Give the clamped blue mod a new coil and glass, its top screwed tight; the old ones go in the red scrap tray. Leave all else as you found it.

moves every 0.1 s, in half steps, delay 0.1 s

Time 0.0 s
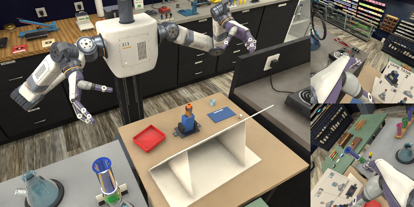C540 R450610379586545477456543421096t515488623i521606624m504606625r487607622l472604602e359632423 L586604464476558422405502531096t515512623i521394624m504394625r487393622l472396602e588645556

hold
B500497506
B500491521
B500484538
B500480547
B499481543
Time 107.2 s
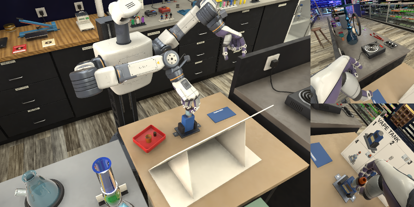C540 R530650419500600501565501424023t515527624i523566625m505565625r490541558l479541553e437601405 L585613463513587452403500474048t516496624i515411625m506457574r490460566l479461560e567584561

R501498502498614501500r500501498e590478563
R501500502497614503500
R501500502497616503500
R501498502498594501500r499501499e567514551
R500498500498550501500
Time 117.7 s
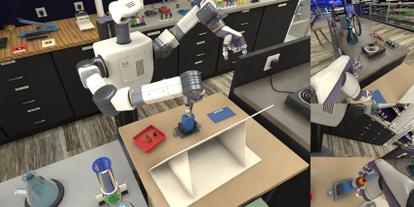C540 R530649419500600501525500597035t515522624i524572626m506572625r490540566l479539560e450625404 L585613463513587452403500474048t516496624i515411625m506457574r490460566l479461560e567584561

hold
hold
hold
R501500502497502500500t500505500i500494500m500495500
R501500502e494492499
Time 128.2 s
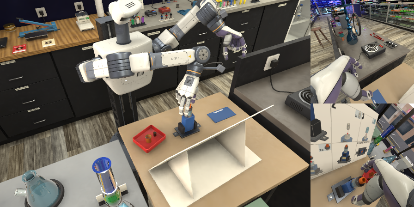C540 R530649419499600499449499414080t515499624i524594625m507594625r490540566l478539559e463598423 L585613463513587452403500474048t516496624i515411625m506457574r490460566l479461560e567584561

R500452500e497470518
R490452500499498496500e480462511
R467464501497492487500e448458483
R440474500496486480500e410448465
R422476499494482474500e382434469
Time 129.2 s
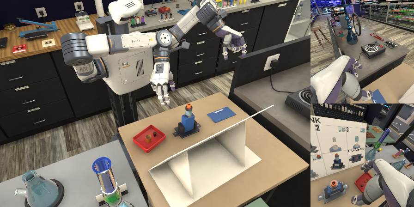C540 R508632420529596494468504405080t515499624i524594625m507594625r490540566l478539559e425578417 L585613463513586452403500474048t516496624i515411625m506457574r490460566l479461560e567584561

R433482500489484478500
R444486501492488484500
R457490501494490487500
R472492500497494490500
R486496499
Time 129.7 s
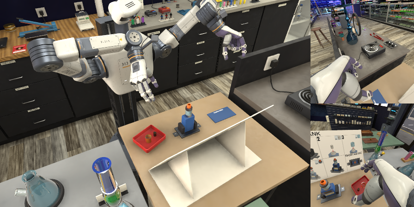C540 R492628420547588491481500402080t515499624i524594625m507594625r490540566l478539559e401581413 L585613463513587452403500474048t516496624i515411625m506457574r490460566l479461560e567584561

hold
R501500502498500501500
hold
R500500500
hold
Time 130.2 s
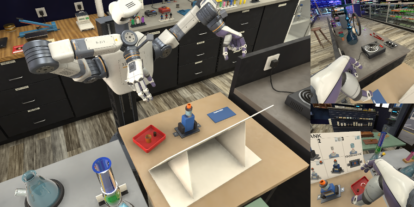C540 R490627420549587491482500402080t515499624i524594625m507594625r490540566l478539559e398582413 L585613463513587452403500474048t516496624i515411625m506457574r490460566l479461560e567584561

hold
R499500498
hold
hold
hold
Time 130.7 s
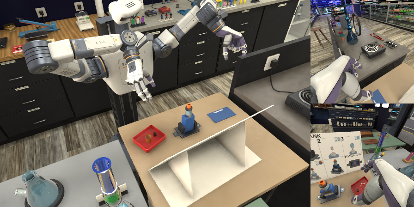C540 R490627420549587491482500402080t515499624i524594625m507594625r490540566l478539559e397582412 L585613463513587452403500474048t516496624i515411625m506457574r490460566l479461560e567584561

hold
hold
hold
hold
hold
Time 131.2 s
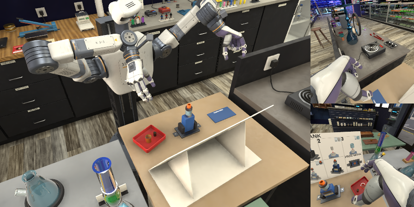C540 R490627420549587491482500402080t515499624i524594625m507594625r490540566l478539559e397582412 L585613463513587452403500474048t516496624i515411625m506457574r490460566l479461560e567584561

done
